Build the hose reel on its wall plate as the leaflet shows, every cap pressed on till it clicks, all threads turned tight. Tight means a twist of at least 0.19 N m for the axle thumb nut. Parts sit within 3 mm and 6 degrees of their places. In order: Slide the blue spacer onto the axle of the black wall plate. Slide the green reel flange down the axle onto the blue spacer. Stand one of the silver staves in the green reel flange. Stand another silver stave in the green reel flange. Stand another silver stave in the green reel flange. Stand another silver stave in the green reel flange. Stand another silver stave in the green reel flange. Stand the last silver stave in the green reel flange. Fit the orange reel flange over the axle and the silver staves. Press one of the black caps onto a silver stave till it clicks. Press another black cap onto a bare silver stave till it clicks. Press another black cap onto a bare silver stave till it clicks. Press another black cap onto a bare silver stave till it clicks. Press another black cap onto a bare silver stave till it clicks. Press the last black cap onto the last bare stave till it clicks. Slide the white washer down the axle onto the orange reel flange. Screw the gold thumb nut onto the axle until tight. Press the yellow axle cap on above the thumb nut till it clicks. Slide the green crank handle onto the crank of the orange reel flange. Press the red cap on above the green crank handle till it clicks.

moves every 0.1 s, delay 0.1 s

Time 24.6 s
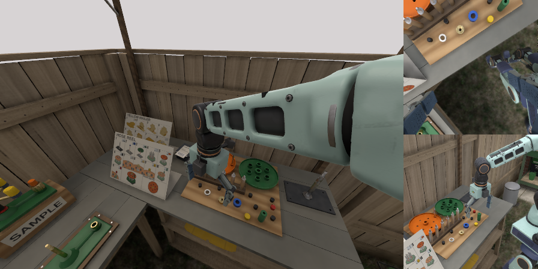C534 R507601318501600500578499437138e542501243

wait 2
B502500502
B504501505
B506502507
B507502508
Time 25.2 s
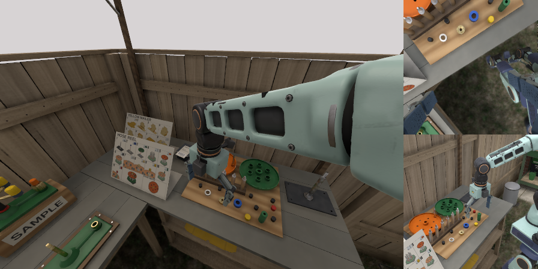C534 R507601318501600500578499437138e542501242

B508502510
B509502511
B510502511
B510502511
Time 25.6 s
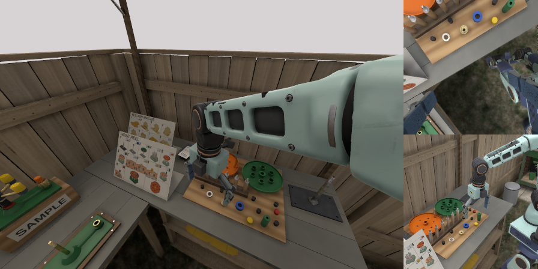C534 R507601318501600500578499437138e542501242

B509502511
B508502510
B507502508
B506501506
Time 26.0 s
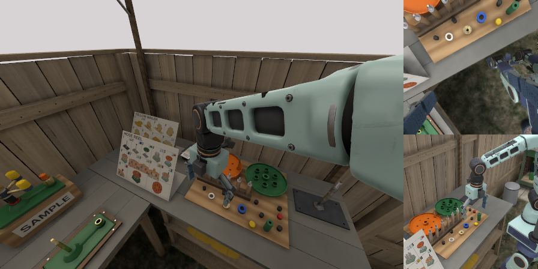C534 R507601318501600499578499437138e542501242

B504501505
B502500503
hold
hold
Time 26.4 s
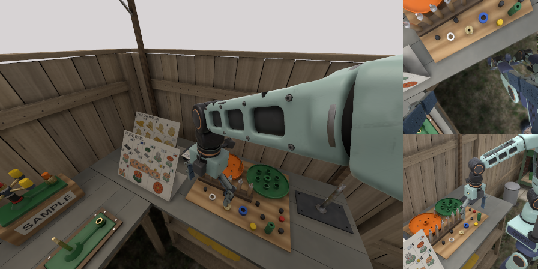C534 R507601318501600499578499437138e542501243

hold
hold
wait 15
R508506503502501499460
R517514506504501497460
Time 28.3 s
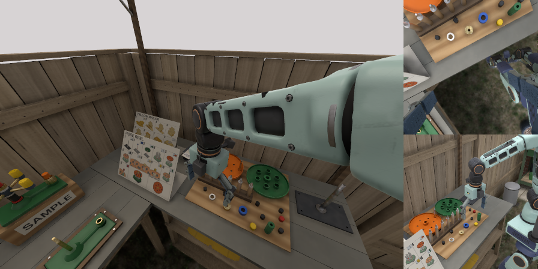C534 R508602318501600500578499437138e542501243

R525524508505502495460
R530533510507502494460
R532537511508503494460
R532538511508503494460
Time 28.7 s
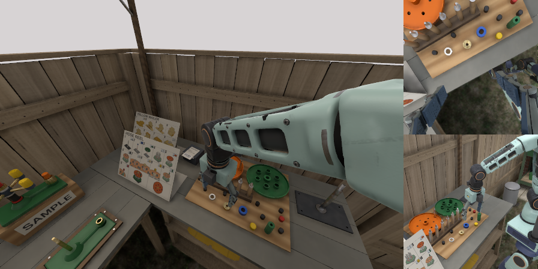C534 R519613322508599508576499435096e542502243

R532538511508503493469
R531538510508502493500
R531538510508502493500
R531538511508503493500
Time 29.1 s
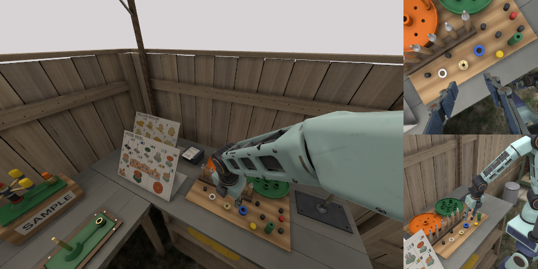C534 R533630326518597519573500432058e542503250

R531539511508503493500
R530539511508503493500
R529539510508503493500
R527538509507502493500
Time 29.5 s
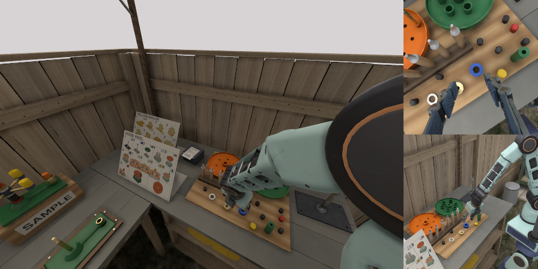C534 R546647331528592528570500429058e538508263

R521533507506502494500
R514524506505501495500e466521521
R507513503e478513511
hold
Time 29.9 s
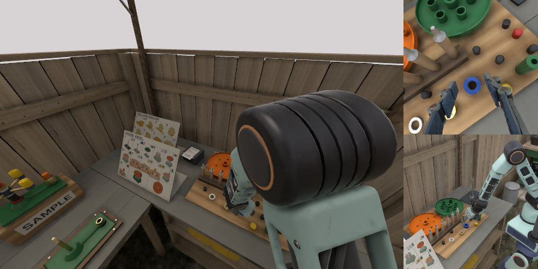C534 R554660334536587534569500428058e525517275

hold
hold
R499507502500501500500
R498515502
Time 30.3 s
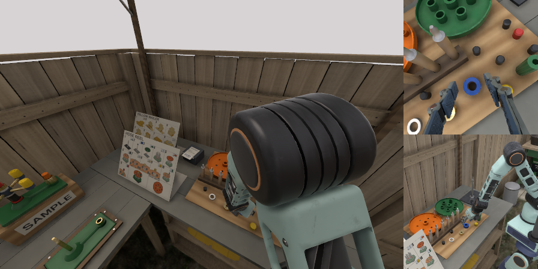C534 R554660334536587534569500428058e523518276

R499521501
R500522500
R500514500
hold
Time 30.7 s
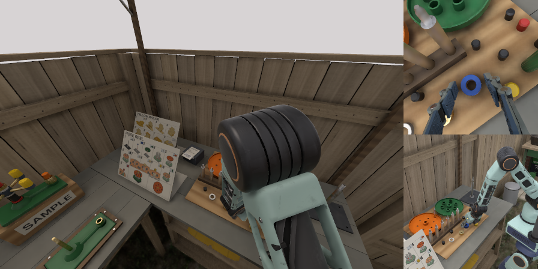C534 R554669334537587534568500427058e521523283

hold
R500500500500500500460
R500500500500500500460
R500500500500500500460
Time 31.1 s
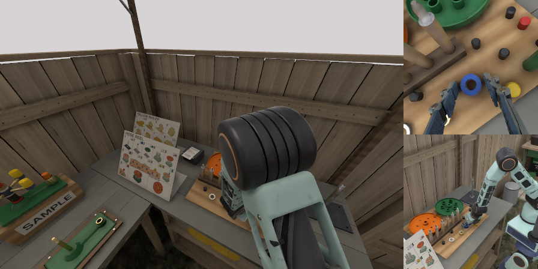C534 R554669334536587534568500427050e521524284

R500500500500500500460
R500500500500500500490
R500500500500500500490
R500500500500500500490
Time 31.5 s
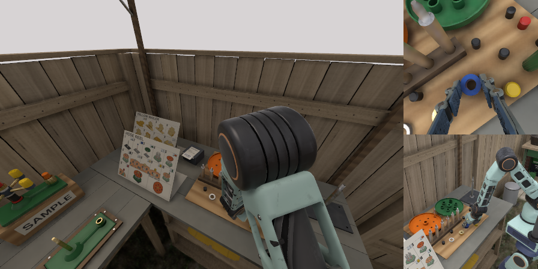C534 R554669334536587534568500427039e521524284

hold
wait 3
R505485500501499500500
R512470501501497500500
R524461500500496500500
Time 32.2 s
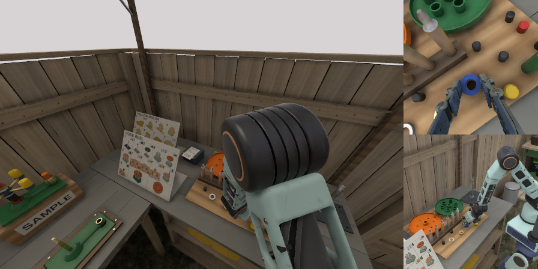C535 R555665334536586535569500428039e522523282

R534461501500495500500
R540462501500495500500
R544465501500495499500
R541470501500495499500
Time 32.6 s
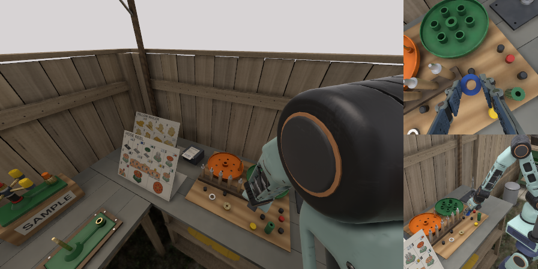C534 R570648335533587538574501433039e532511269

R538475502500496499500
R536476502500496499500
R536476502500496499500
R537476501500496499500e530493480
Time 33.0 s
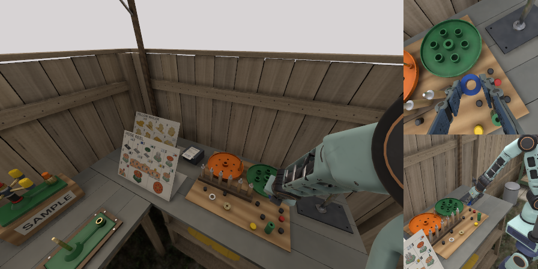C534 R587637335531586540578501438039e544506260

R536477501500496499500e525495481
R536477502500496499500e522497482
R538478500499496500500e520499484
R542477501500495500500e519499487
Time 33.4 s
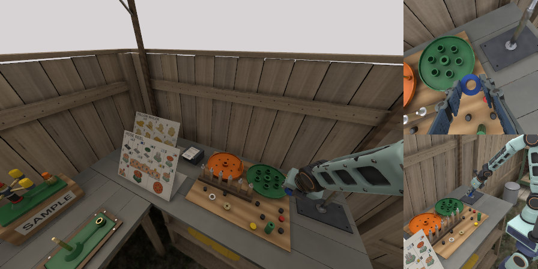C534 R602628336529586541582500442039e555504251

R546475501500495500500
R550476501500495499500
R551478501500494499500
R553482501500494500500
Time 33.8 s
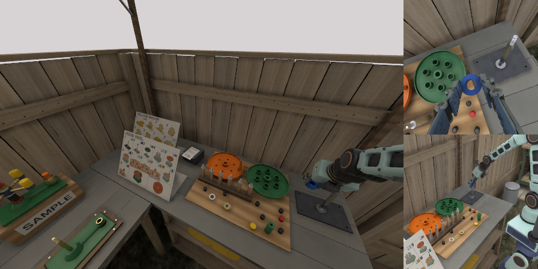C534 R622617337526586543586501448039e564504247

R556485501500495500500
R556493501501495499500
R554499502501495499500
R546505501500496499500
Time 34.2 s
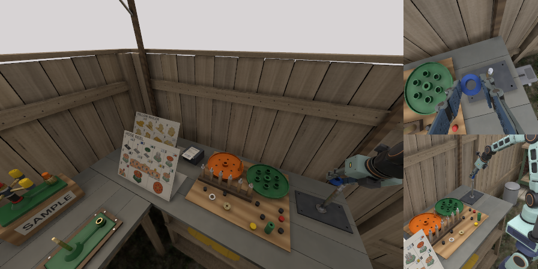C534 R645612338522586545590501455039e578508246

R534509501500497499500
R518507500
R506502500
hold
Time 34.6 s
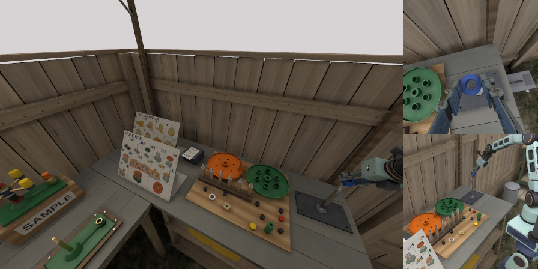C534 R658615338520586546591501459039e590514247

R499500500
hold
R498503499
R496507498
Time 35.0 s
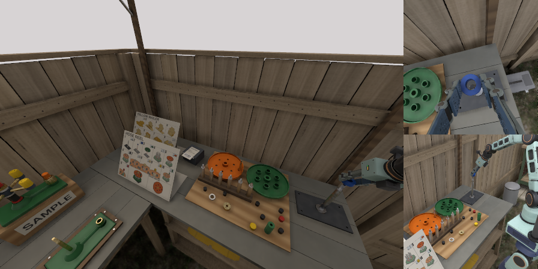C534 R658615338520586546591500459039e590514247

R497513498
R499518499
R500521500
R500520500
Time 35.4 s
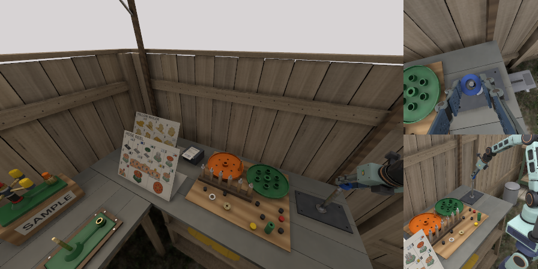C534 R656622337520586546591501459039e592515248

R500519500
R500521500
R500528500
R500535500
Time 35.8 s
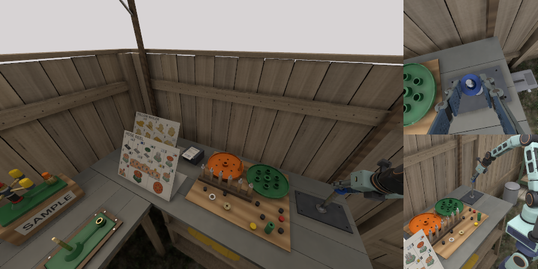C534 R657631338521586546591500459039e595518249

R500539500
R500539500
R500539500
R500539499
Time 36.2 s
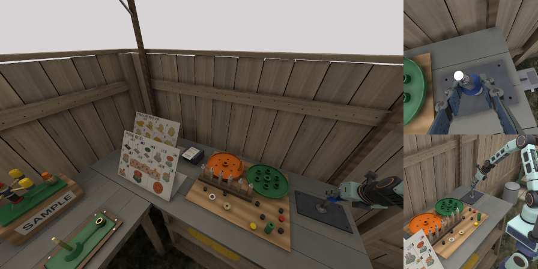C534 R656647338520586546591501459039e603525253

R501539499
R501538500
R501532500499500500500
R500524500
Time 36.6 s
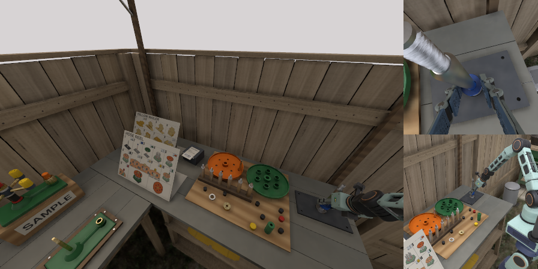C534 R656664337520586546591501459038e611534257

R500514500
hold
hold
hold
R500499500500500500518
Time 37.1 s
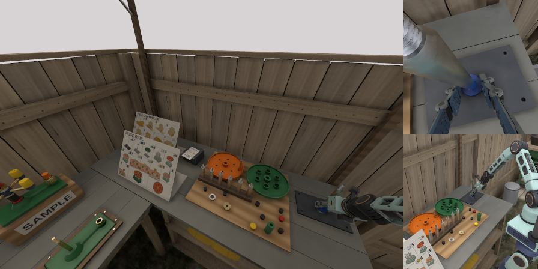C534 R656669338520587546591500459038e613539259

hold
hold
hold
hold
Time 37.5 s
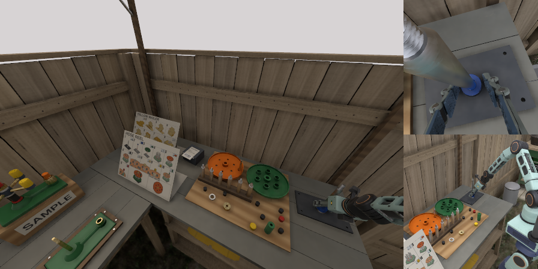C534 R656669338520587546591500459056e613538259

hold
R497488493
R494474485500500500496
R490461480
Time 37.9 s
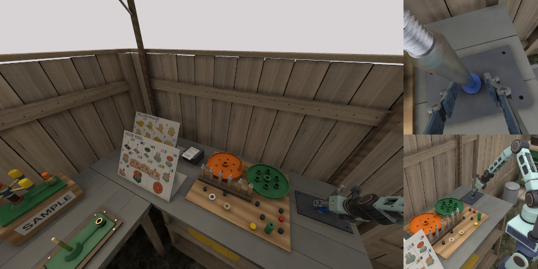C535 R655666335520587546591500459056e612537258

R486456480
R482454482
R479454487500501500500
R474464501
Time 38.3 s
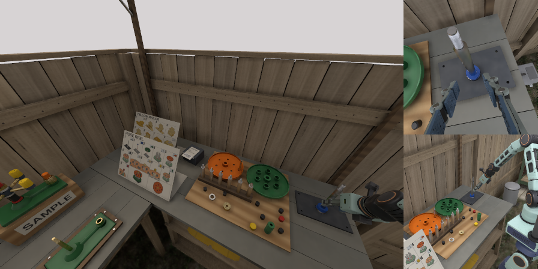C534 R649646328521586546591500459052e602522248

R470477516
R467492530
R466502538500501501500
R466509542
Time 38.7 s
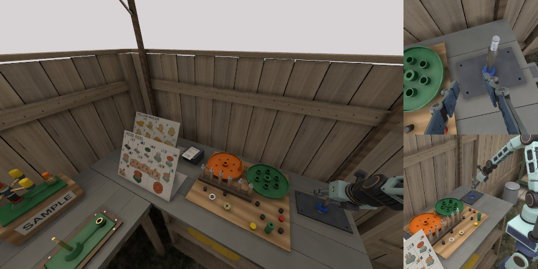C534 R637638335521587545591500458052e589514250

R466511542
R465513541
R466513540
R466514540500501500500
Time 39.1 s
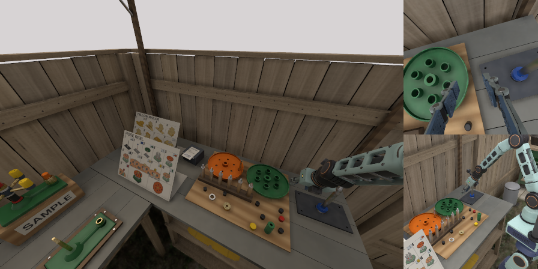C534 R622643353521587545590500457052e580516267

R466515540
R466516540
R468517538
R473518530501501500500
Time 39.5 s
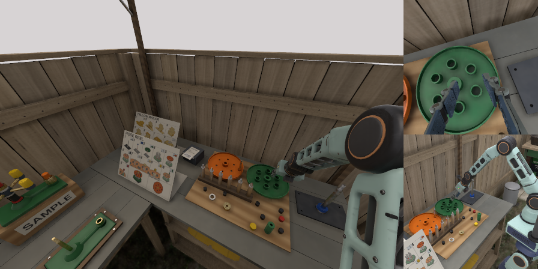C534 R608650370522587545590500456052e568523283

R481516521
R490509511
R498503503
hold
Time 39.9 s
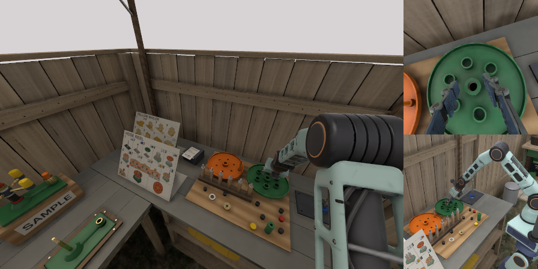C535 R601656378522587545589500455052e561529292

hold
R499506499
R499511499
R499514499
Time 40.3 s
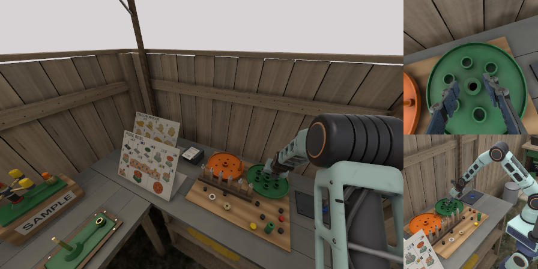C534 R601657378522586545590500455052e561529293

R500514500
R500514500
R500513500
R500508500
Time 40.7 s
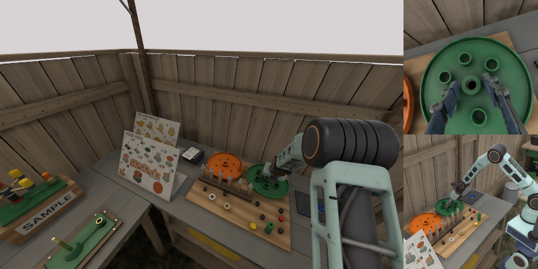C534 R600663377522587545590500455052e562533295

hold
hold
R500500500499499500460
R500500500499500500460
R500500500500500500460
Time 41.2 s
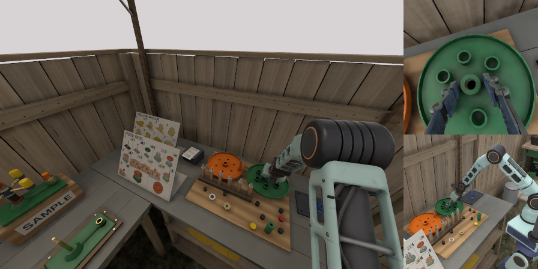C534 R601665378522587545590500456051e563534296

R500500499500500500460
R500500499500500500490
R500500500500500500490
R500500500500500500490
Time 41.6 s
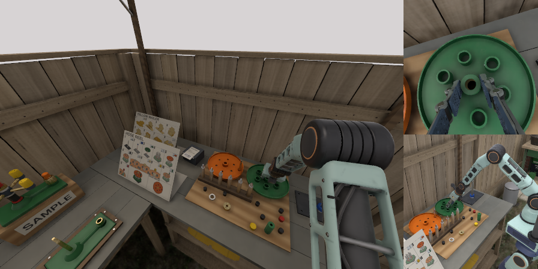C534 R601665378522587545590500456039e563534296

hold
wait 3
R504485497
R508469494
R515454490501499500500
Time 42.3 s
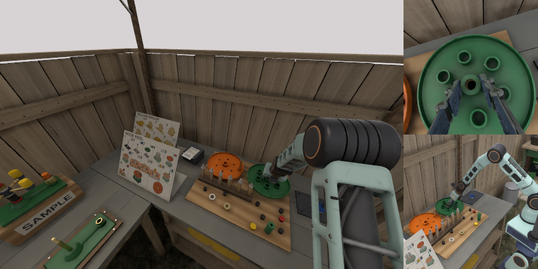C535 R602661376522587544590500456039e563533295

R520450485
R524449483
R525450482500499500500
R526452481
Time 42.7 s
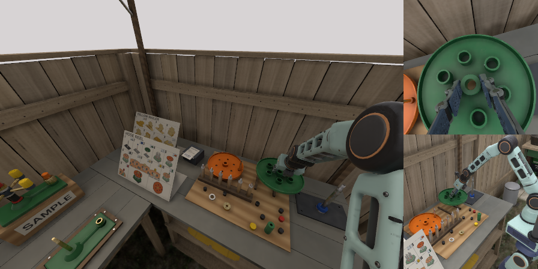C534 R610640371521587545590501457039e566521282

R527453480
R529455479
R531457477501499499500
R534461476
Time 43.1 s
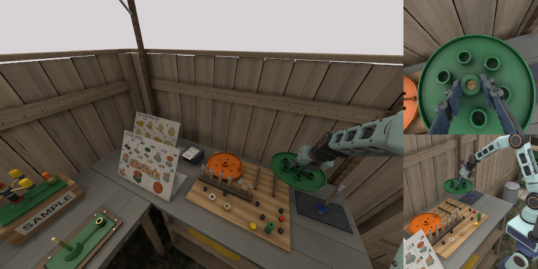C534 R622621362521587545591501458039e570513267

R537467474500499500500
R540476471
R544484469
R545495467
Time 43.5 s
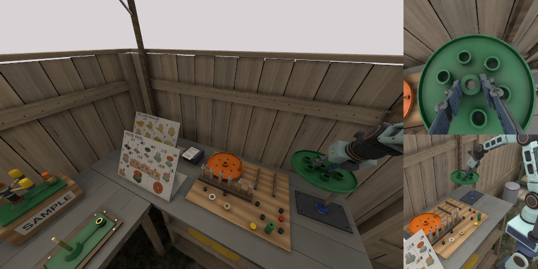C535 R639609350520587545591501459039e574510257

R543504469
R533513476500499499500
R522516484
R510512493
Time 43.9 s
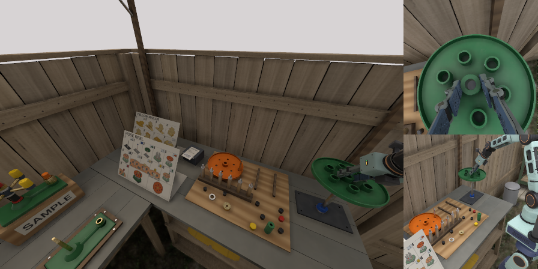C534 R655612338519587546592501460039e582511252

R502504498500501500500
R499499500
hold
hold
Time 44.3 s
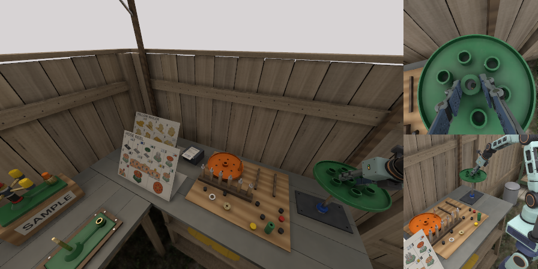C534 R657614337520587546591501459039e584512252

R500501500
R500504500
R500511499
R500517499
R500519500
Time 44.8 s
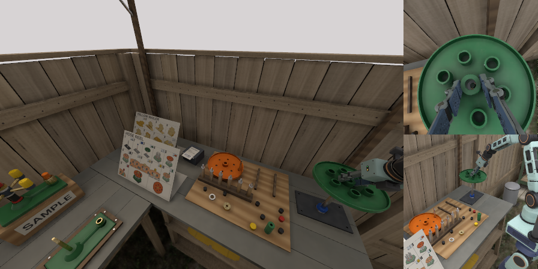C534 R657617337520587546591501459039e585513253

R500519500
R500518499
R500520499
R500529500
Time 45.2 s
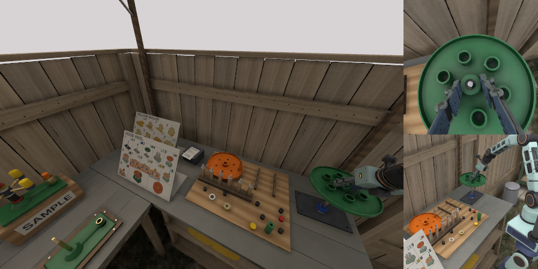C534 R657625337520587546591501459039e589516254

R500541499
R500545499
R500545499
R500545499
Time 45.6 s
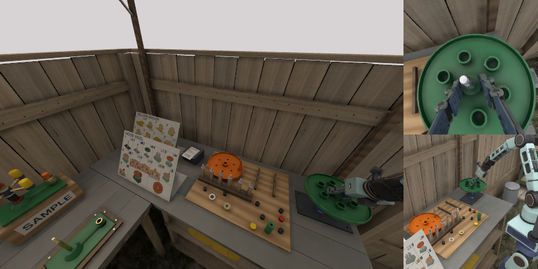C534 R657641337520586546591501459039e597522256

R501544499
R501534499
R500523499
R500510499
